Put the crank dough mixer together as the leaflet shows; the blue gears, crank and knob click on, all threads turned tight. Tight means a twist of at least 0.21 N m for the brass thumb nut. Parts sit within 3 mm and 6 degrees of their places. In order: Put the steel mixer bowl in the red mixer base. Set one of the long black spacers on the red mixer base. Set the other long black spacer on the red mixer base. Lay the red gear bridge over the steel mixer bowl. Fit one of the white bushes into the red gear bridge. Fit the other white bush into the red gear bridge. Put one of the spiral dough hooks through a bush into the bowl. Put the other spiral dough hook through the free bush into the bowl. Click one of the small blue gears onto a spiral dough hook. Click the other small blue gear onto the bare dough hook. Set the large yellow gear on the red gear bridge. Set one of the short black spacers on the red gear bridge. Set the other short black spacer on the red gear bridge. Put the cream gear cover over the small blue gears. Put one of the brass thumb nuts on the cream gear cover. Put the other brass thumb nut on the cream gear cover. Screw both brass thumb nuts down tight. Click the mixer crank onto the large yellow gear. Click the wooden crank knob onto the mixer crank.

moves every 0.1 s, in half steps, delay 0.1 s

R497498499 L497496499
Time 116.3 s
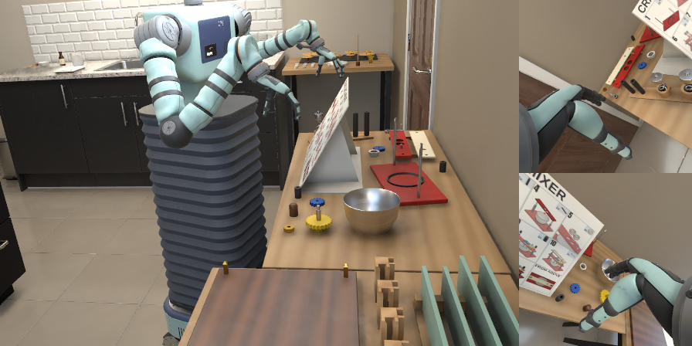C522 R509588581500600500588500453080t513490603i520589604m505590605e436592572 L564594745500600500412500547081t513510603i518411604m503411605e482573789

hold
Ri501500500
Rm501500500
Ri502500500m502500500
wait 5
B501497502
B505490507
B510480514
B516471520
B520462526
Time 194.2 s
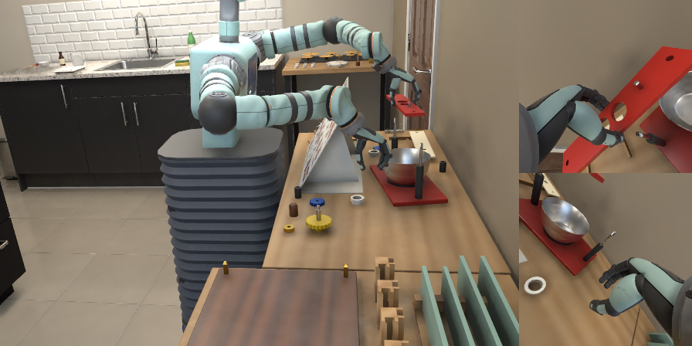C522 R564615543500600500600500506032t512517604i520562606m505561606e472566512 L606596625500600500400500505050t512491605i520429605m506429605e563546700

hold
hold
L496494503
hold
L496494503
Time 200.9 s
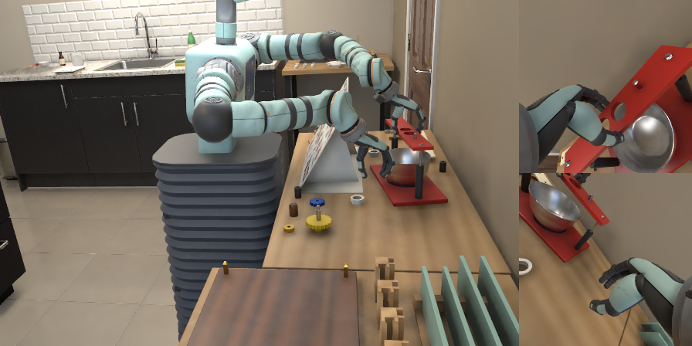C522 R562615529500600500600500506032t512517604i520562606m505561606e471566499 L600608590504600505400504499050t512491604i520429605m505429606e556553660

L494498503
L497502505
L499506504
L499510504
L498516502
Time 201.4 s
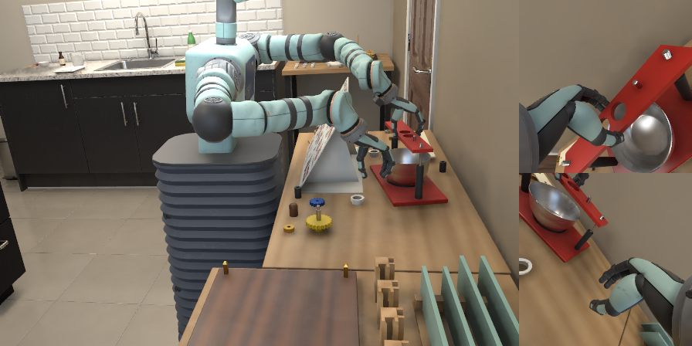C522 R562615529500600500600500506032t512517604i520562606m505561606e471566499 L599610590504600505400504499050t512491604i520429605m505429606e556554660

L496520503
L496522503
L498520502
L498518502
L496512503
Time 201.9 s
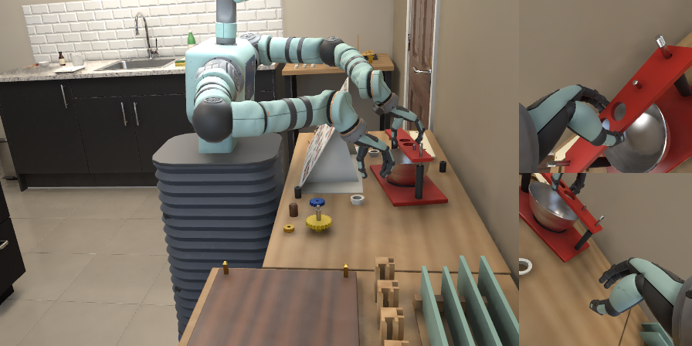C522 R562615529500600500600500506032t512517604i520562606m505561606e471566499 L599617590504600505400504499050t512491604i520429605m505429606e555558660

L496506503
L496500503
L498496502
hold
hold
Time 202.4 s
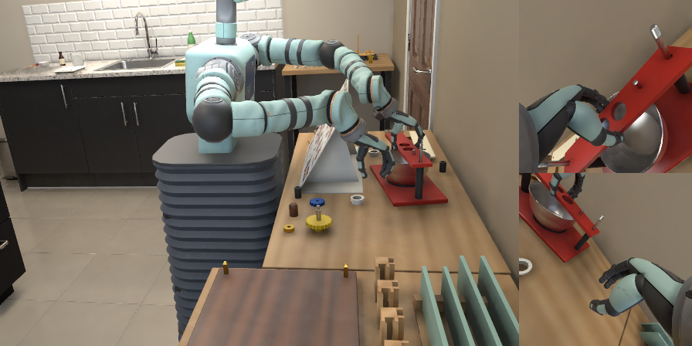C522 R562615529500600500600500506032t512517604i520562606m505561606e471566499 L599620590504600505400504499050t512491604i520429605m505429606e555560659

hold
R497504515500496500500t500495500i500505500m500505500 L496496503t500496500i500503500m500502500
R496512533500492500500t500490500i500511500m500511500 L496494503t501500500i500501500m500501500
R493524554500486500500t500489500i500511500m500512500 Lt500501500i500499500m500499500
R492534570500482500500 Lt500501500i500498500m500498500
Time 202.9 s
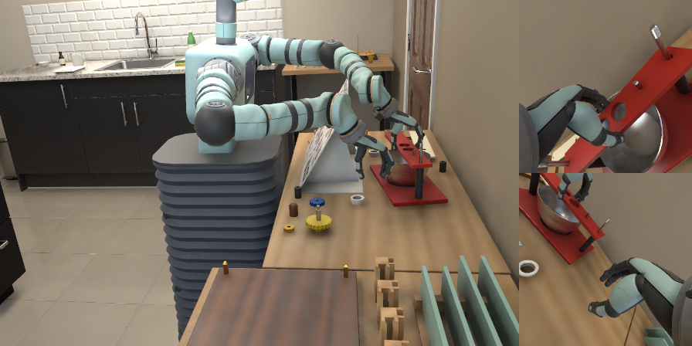C522 R562617534500600500599500511044t512511604i520568606m506568606e472568499 L599620590504600505400504499052t513493604i520429605m505429606e555560659

R492538583500480500500 Lt500502500i500497500m500497500
R491540589500478500500 L498494502t500503500i500497500m500497500
R493540587500478500500 L498480502t500506500i500495500m500495500
R493538578500480500500 L497464507
R493534564502482500500 L499450527500502500500m500497499
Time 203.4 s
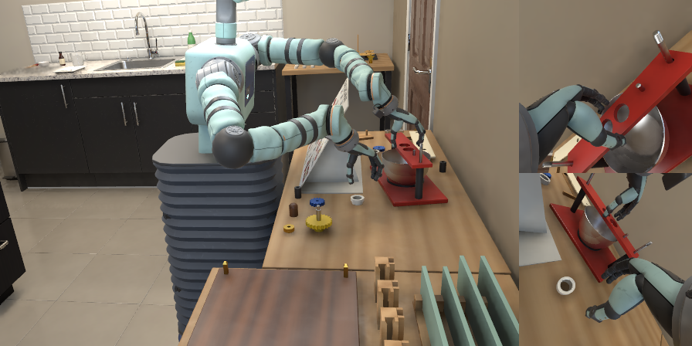C522 R560629556500600500595501530055t512506604i520573606m506574606e479583503 L599617590504600505400504499061t513497604i520424605m505424606e555559659

R492532548502488500500 L501444553500504500500t500501500e522458555
R495526529500494500500 L501456577498504502500e524460581
R498518513 L501472595498506502500
R499510504 L502478605500508502500
L502480605500508502500
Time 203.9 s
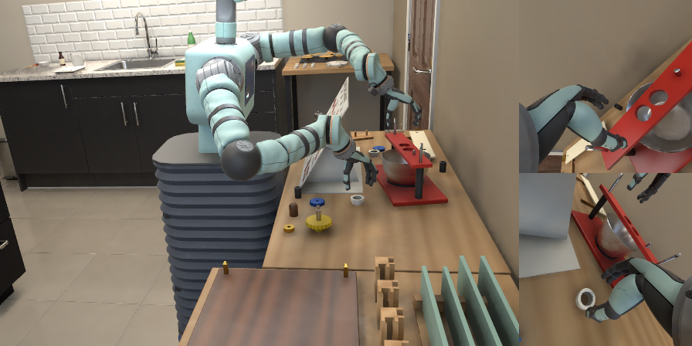C522 R560637565500600500593500537055t512505604i520573606m506574606e483592507 L600606608504600504400504504065t513499604i520422605m505422605e561550677

L504480603500508502500
L504480603500508502500
L502480603498508502500
L502480605499506504500
L504482605501506504500
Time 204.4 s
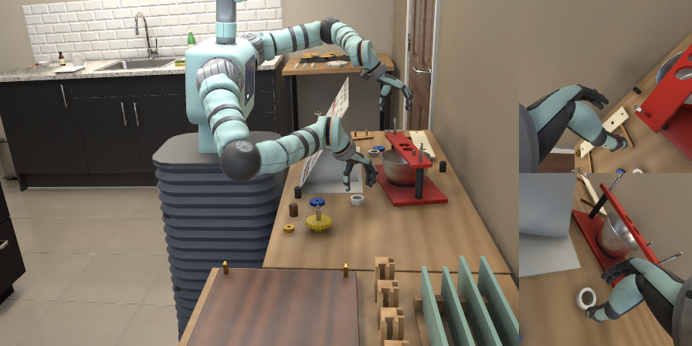C522 R560637565500600500593500537055t512505604i520573606m506574606e482593507 L601602636503600502401503512065t513499604i520422605m505422605e560546707

L504482603500508502500
L502480603500508502500
L500480602500508502500
L493478601498508502500
L489480601498508502500
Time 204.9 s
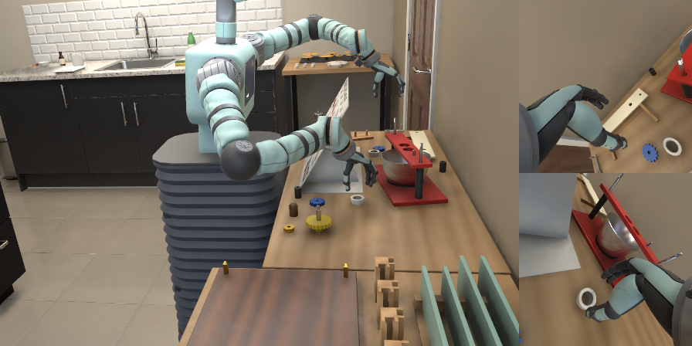C522 R560637565500600500593500537055t512505604i520573606m506574606e482593507 L602597664502600502402501519065t513499604i520422605m505422605e549545733

L483480600500506502500
L479480597500506500500
L472480596498508502500
L466480595500508502500
L463480590500508502500
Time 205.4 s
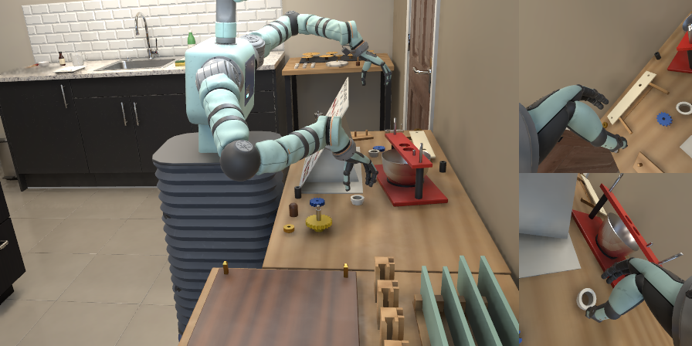C522 R560637565500600500593500537055t512505604i520573606m506574606e482593507 L596592691501600500404501526065t513499604i520422605m505422605e528541753

L462482582498508502500
L467484569
L473486555500504502500
L480490538
L488492524500502500500
